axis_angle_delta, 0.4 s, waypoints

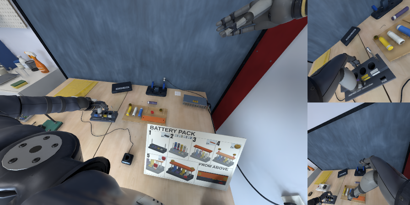R 561 38 610, -16 80 -57, 98 20 0, 96, tips 15 -12 123, 21 106 124, 4 106 125, -13 107 122, -28 104 102. L 370 580 83, -3 -3 -100, -91 -41 4, 44, tips 14 -17 124, 24 -75 126, 6 -76 126, -10 -43 56, -22 -42 51. Base. Head 29 46. Camera 122 39 682, 61 33 -72, 48 -88 0

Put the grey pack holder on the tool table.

right position: -0.1 0.0 0.0
left position: 0.2 0.1 -4.7; rotation: -0.44 0.78 -0.44 1.1; gripper: 2.9; thumb: 0.4 -3.3 -1.0; index: -0.2 1.7 -0.4; middle: -0.1 1.7 -0.5; ring: 0.0 0.1 0.0; little: 0.0 0.0 0.0
base: 0.0 0.0 0.0
